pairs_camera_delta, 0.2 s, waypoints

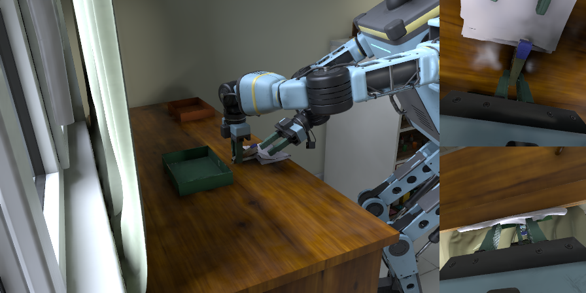R 156 7 1203, -80 58 -11, 36 34 -87, 50. L 55 35 1152, 6 92 39, 36 34 -87, 16. Base. Camera 492, -6 -92 -38

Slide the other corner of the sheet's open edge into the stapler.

R: position x=-11 y=-7 z=+26 rotation rx=+0.3 ry=+0.3 rz=-0.3 grip=-1 | L: position x=+0 y=+0 z=+0 rotation rx=+0.0 ry=+0.0 rz=-0.2 grip=-6 | base forward=+0 left=+0 turn_left=+0.0
